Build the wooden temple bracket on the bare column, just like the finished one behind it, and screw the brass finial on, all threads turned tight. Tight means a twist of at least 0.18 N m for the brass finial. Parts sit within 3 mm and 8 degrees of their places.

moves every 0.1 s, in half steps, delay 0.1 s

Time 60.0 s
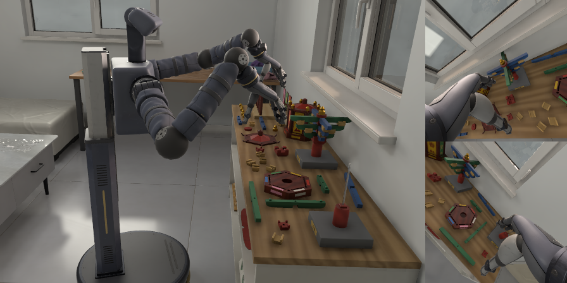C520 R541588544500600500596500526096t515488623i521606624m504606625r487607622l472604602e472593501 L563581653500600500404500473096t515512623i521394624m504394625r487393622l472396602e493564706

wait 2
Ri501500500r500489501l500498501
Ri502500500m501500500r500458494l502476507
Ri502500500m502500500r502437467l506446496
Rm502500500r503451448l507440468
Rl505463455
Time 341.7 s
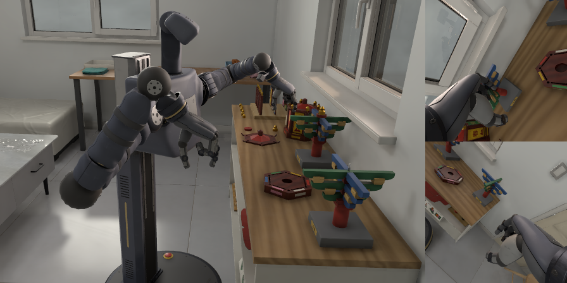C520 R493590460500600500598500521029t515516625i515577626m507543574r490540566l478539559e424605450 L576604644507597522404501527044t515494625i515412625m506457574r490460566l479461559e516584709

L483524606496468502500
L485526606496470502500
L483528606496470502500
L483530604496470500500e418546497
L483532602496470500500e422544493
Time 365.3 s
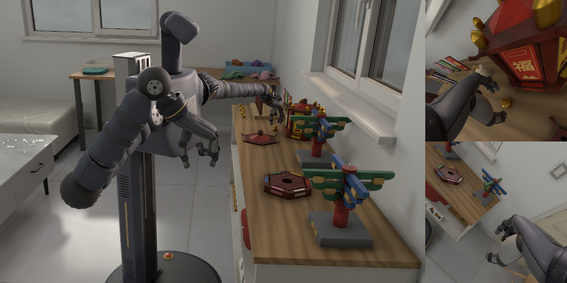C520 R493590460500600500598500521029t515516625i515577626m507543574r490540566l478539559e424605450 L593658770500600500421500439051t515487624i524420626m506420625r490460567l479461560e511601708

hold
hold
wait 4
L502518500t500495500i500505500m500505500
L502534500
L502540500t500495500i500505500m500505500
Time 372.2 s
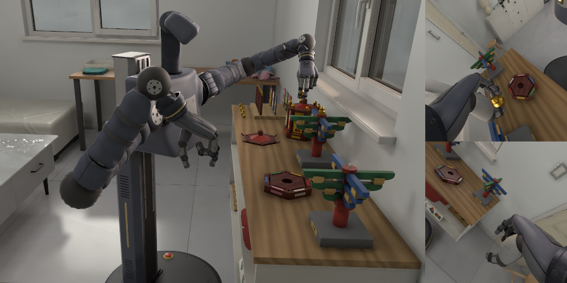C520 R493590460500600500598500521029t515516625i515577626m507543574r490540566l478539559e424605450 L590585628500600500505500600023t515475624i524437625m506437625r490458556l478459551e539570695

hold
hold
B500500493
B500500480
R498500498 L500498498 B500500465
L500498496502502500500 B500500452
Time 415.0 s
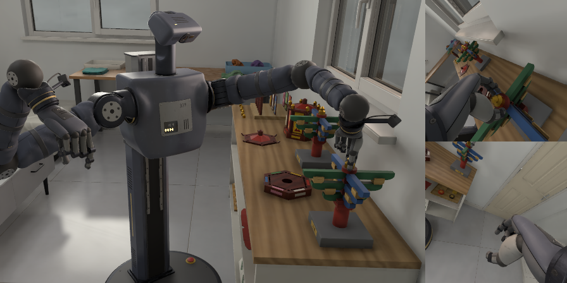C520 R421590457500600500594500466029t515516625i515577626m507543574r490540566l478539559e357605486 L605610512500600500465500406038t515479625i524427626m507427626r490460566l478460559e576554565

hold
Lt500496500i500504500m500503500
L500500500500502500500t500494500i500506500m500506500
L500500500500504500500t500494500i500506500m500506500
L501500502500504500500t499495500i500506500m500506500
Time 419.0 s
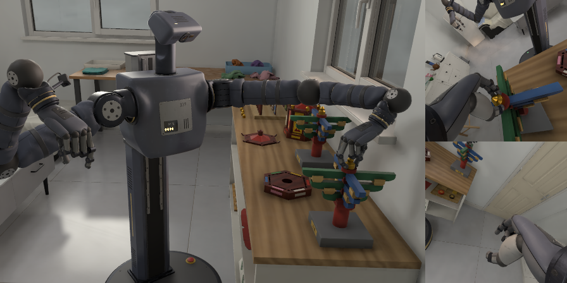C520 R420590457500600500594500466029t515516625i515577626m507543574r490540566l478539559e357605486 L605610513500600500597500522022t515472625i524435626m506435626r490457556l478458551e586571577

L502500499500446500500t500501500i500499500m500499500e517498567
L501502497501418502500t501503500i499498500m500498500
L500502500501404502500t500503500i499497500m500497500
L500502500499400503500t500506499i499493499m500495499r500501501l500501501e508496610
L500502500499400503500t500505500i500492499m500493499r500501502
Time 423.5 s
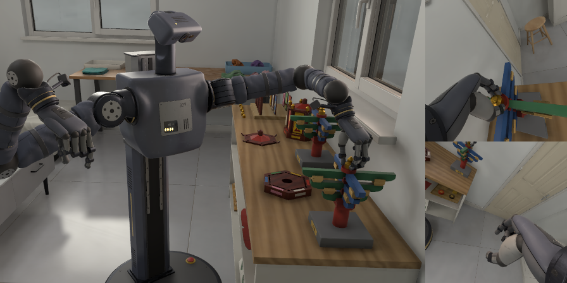C520 R420590457500600500594500466029t515516625i515577626m507543574r490540566l478539559e357605486 L604610512500600500451500587021t518471624i524437625m506434625r490457558l478458552e588565614

hold
hold
L503502501
Lt494481494m500507497r499499499
hold
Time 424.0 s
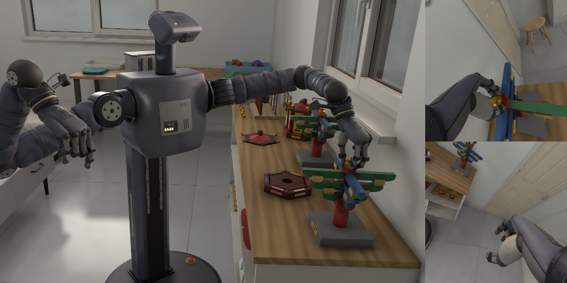C520 R420590457500600500594500466029t515516625i515577626m507543574r490540566l478539559e357605486 L604610512500600500451501587021t517471624i524437625m506434625r490457557l478458551e588565614

hold
L502500499
hold
L503500501
hold
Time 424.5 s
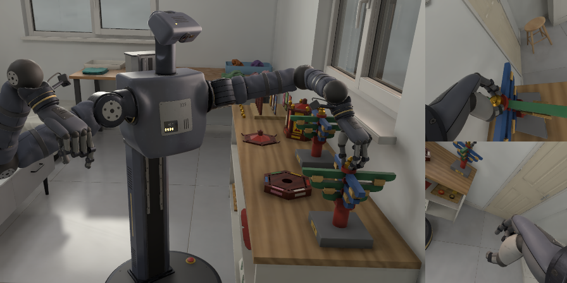C520 R420590457500600500594500466029t515516625i515577626m507543574r490540566l478539559e357605486 L603610512500600500451501587021t515471624i524437625m506433625r489457556l478458551e588565614

L500500500
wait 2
Lt499482494m500509496
hold
L503500501500498500500t499490497i499504499m500505498
L507500500500492500500t500499500i500501500m500501500
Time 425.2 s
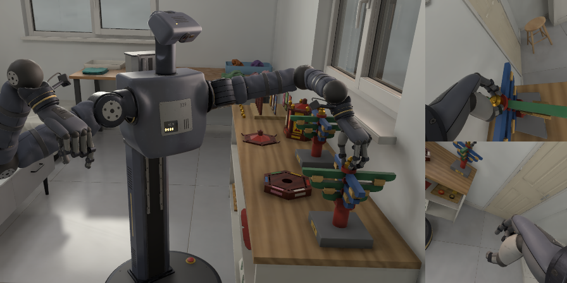C520 R420590457500600500594500466029t515516625i515577626m507543574r490540566l478539559e357605486 L603610512500600499450501587021t515471624i524437625m507433624r489457556l478458551e588565614

L510498501500490500500t500501500i500499500m500499500
Lt499502500i500497500m500497500
L500494496t499502500i500496500m500495501
L483486487500498500500t499506500i500490500m500493501r500501502l500501501
L471478475500492500500t499506499m500496500r500502503l501502503
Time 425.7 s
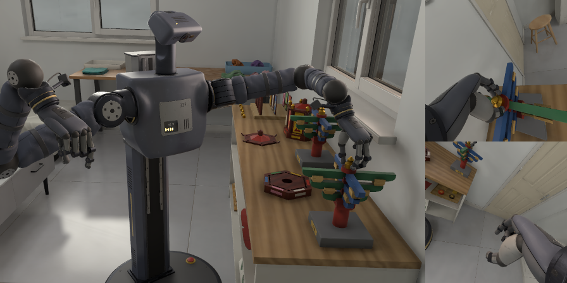C520 R421590457500600500594500466029t515516625i515577626m507543574r490540566l478539559e357605486 L603608511500600499446501584032t515477625i524432625m507427625r489457557l478458551e588564613

L471478471500478500500t500504500m500499500r501503504l501503504
L477482470500466500500i499499500r500501506l501501505
L483486468500462500500t501500500
L491488466500462500500r500500504l500500503e490468441
L498490462500464500500
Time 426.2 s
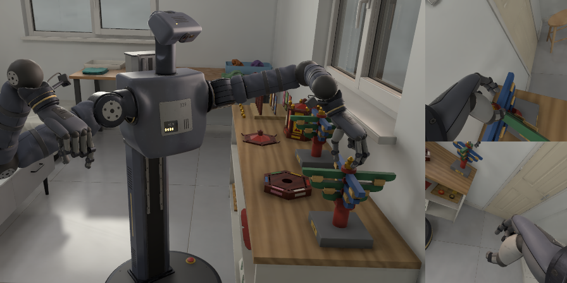C520 R421590457500600499594500466029t515516625i515577626m507543574r490540566l478539559e357605486 L597604502500600499424501565039t515481624i523426625m507426625r490459564l478461558e587557600

L502492461502464499500r500500502l500500502
L508496463503462501500l501500501
L512500462500462500500r500500501
L515502463500464500500
L516504465500464500500
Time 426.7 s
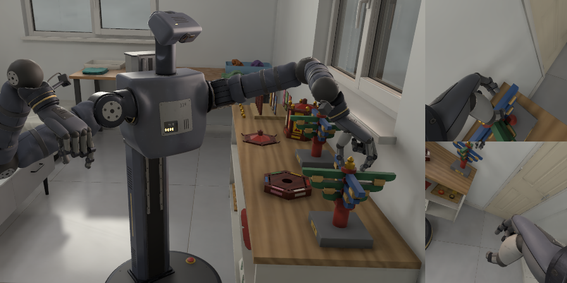C520 R421590457500600499594500466029t515516625i515577626m507543574r490540566l478539559e357605486 L600603492500600500406500534039t515481624i523426625m507426625r490460566l479461559e583553582

L513508464500462500500
L513514467499466498500e476500437
L513524471499474498500
L509530480500482500500
L505530492
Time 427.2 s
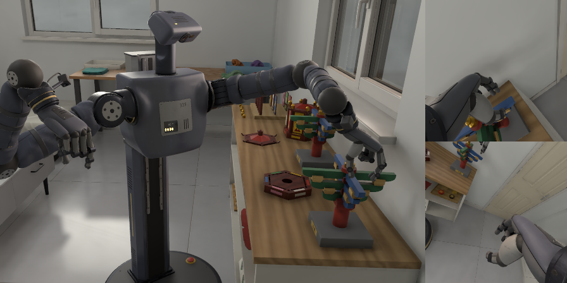C520 R420590457500600500594500466029t515516625i515577626m507543574r490540566l478539559e357605486 L603608484500600500400500507039t515481624i523426625m507426625r490460566l479461559e578555567

L502528499
L501526502
L498526501
L500526500
L500520500
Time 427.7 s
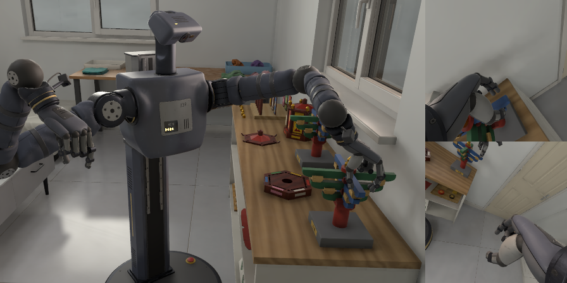C520 R421590457500600500594500466029t515516625i515577626m507543574r490540566l478539559e357605486 L603615483500600500400500506039t515481624i523426625m507426625r490460566l479461559e578559566

L500510500
hold
hold
L498500501t500497500i500503500m500503500
L500502500t500495500i500505500m500505500
Li500505500m500505500
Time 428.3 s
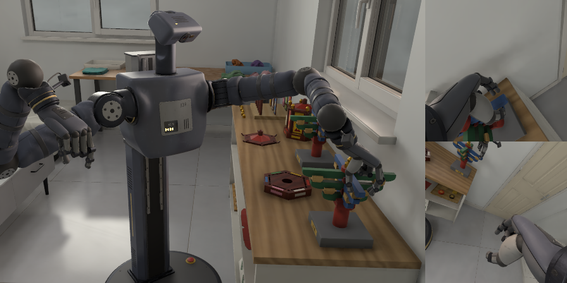C520 R421590457500600500594500466029t515516625i515577626m507543574r490540566l478539559e357605486 L603617483500600500400500507036t515479624i523428625m507428625r490460566l479461559e579560566

Lt500496500i500505500m500505500
Lt500497500i500505500m500505500
L500500500500498500500t500496500i500505500m500505500
L503500501500496500500t500496500i500505500m500505500
L507500500500494500500t500496500i500505500m500505500
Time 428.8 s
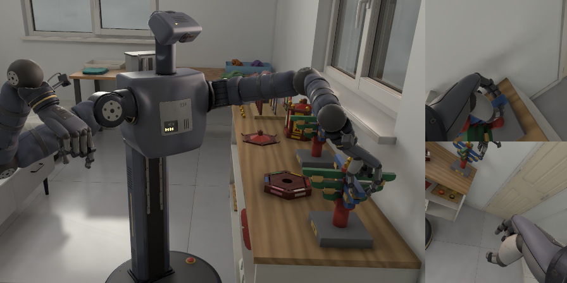C520 R421590457500600500594500466029t515516625i515577626m507543574r490540566l478539559e357605486 L603617483500600500400500506022t515473624i523436626m507436625r490460566l479461559e579560566

L507500500500492500500t500501500i500505500m500505500
L507500500500492500500i500506500m500505500
L510500501500494500500i500506500m500505500
L508500502500494500500i500506500m500505500
L505500501i500506500m500506500
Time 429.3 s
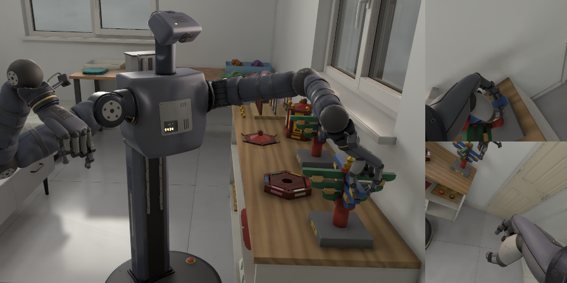C520 R420590457500600500594500466029t515516625i515577626m507543574r490540566l478539559e357605486 L605617483500600500400500499017t515477625i523445626m507444626r490460566l479461559e578560564

Lt500494499i500502499m500501499
Lt501487498i499503498m499502498r500500498l500500499
Lt501482496i499504497m499504497r500500497l500500497
Lt502480495i499503497r500500497l501500497
Li499505496r500500497
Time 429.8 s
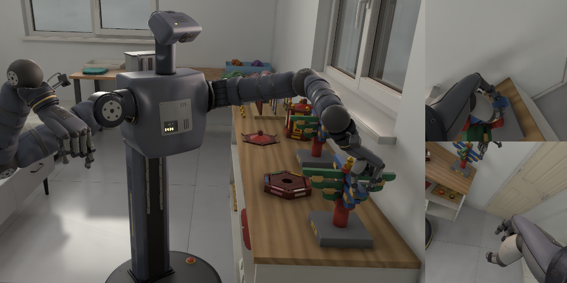C520 R420590457500600500594500466029t515516625i515577626m507543574r490540566l478539559e357605486 L605617483500600500400500498014t515476625i524448626m506447625r490460564l479461557e578560564

Lt501483496m500505497r500500497l501499498
Lr500500497l500500498
Lr500500497l500500498
L504500500500498500500i498506498r500499497l500500498
L504500500500496500500
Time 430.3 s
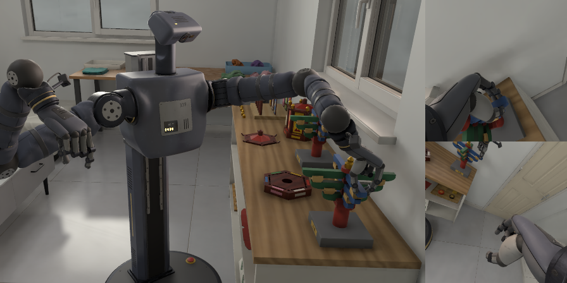C520 R420590457500600500594500466029t515516625i515577626m507543574r490540566l478539559e357605486 L605617483500600500400500498013t515475625i524447625m507446624r490460560l479461554e578560564

L504500500m499505498r500499498l500499498
L505500501499498498500
L505500501499498498500
L505500501500496500500r499499499l500499499
hold
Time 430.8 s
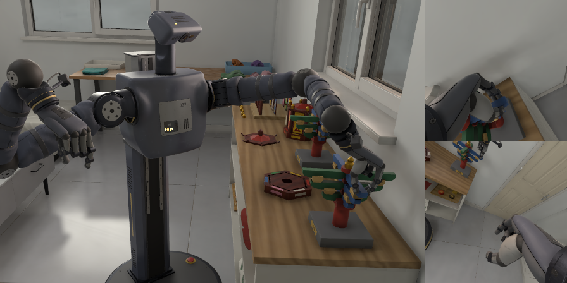C520 R420590457500600500594500466029t515516625i515577626m507543574r490540566l478539559e357605486 L606617483500600500400500496014t514475625i523447625m506446625r490459557l478459552e577561563

L505500501
Li499505498r500499499
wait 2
L505500501
L507500500500498500500
L508500502
L508500502500496500500e496494498
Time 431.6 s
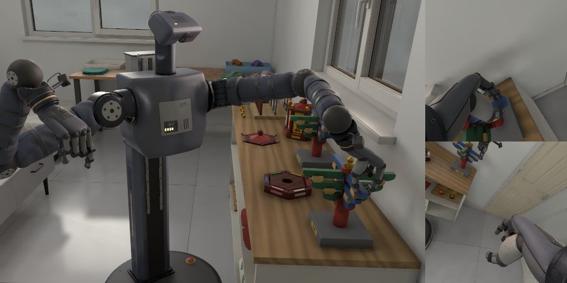C520 R420590457500600500594500466029t515516625i515577626m507543574r490540566l478539559e357605486 L606617483500600500400500494014t514475625i523448625m506446625r490457556l478459551e577561563

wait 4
L505500501
hold
hold
L505500501499498498500
L507500500
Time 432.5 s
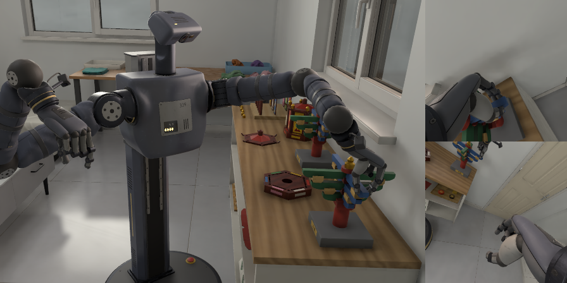C520 R420590457500600500594500466029t515516625i515577626m507543574r490540566l478539559e357605486 L607617483500600500400500492014t514475625i523448625m506446625r490457556l478459551e577560562

L507500500500498500500
hold
L505500501500498500500
hold
L505500501
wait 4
Lt501491498i500502499m500502499
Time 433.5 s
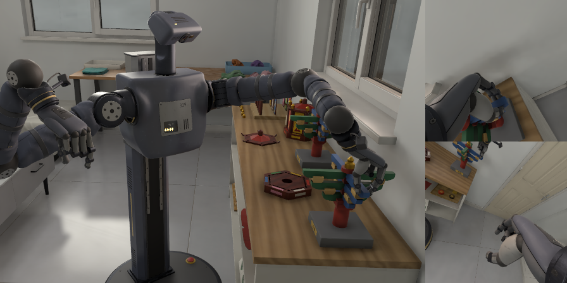C520 R420590457500600500594500466029t515516625i515577626m507543574r490540566l478539559e357605486 L607617483500600500400500491014t514476625i523447625m506446625r490457556l478459551e577560562

L505502501t500501500i500501500m500501500
Lt500501500i500498500m500498500
Lt500502500i500497500m500497500
L501500502t500502500i500495500m500495500
L501494502t501505499i500487500m500488500r500501502l500501501
L500470507500506500500t501509499i500484500m500483500r500503503l501503503
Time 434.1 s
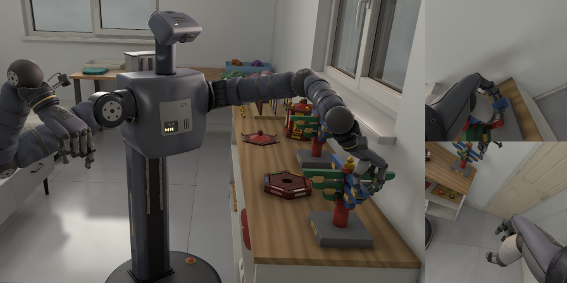C520 R421590457500600500594500466029t515516625i515577626m507543574r490540566l478539559e357605486 L608616484500600500400500491026t514481625i523441625m506440625r490458556l478459551e577560562

L497448518500516500500t501507499i500485500r500502506l501502505
L496440535500526500500t500501500m500492501r500501504
L495444550500534500500t500495501
L495452561500538500500t500494500r500500502l500500502e527474594
L494460567500538500500t500495500r500500502
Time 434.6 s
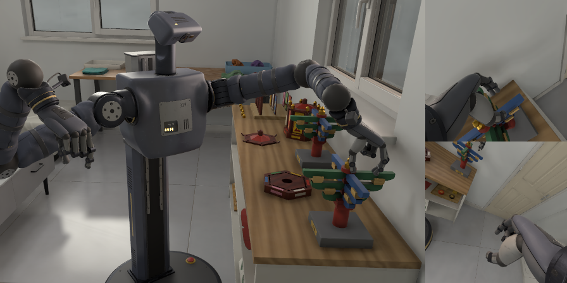C520 R421590457500600500594500466029t515516625i515577626m507543574r490540566l478539559e357605486 L607602494500600500401500516042t515483625i523426625m506426626r490460562l479461556e582553580

L491468571500538500500r500500502l500500502
L491476571501536502500r500500502
L493492562501530502500r500500502l501500502
L497510549500520500500r500500502
L498520527500510500500
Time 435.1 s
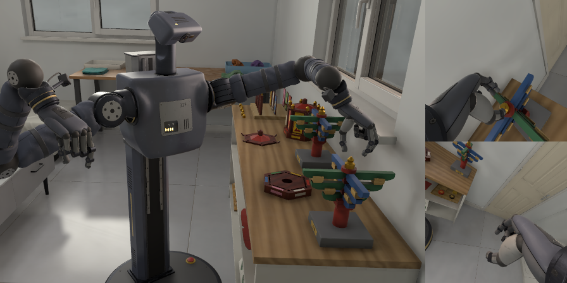C520 R421590457500600500594500466029t515516625i515577626m507543574r490540566l478539559e357605486 L605598511501600500410501545040t515481624i523426625m506426626r490460566l479461559e587556604

L500524507
L499526498
L499526498e501502502
L500526500
L501524502
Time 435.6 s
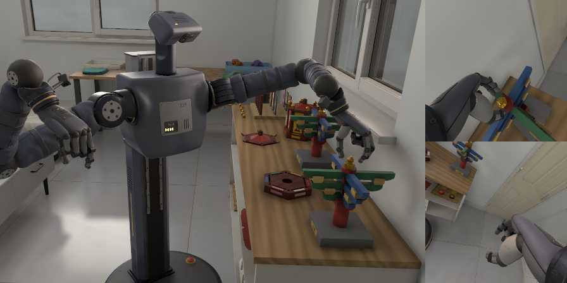C520 R421590457500600500594500466029t515516625i515577626m507543574r490540566l478539559e357605486 L605605512500600500411500546040t515481624i523426625m506426626r490460566l479461560e587558605

L500526500
L500524500
L500514500
hold
hold
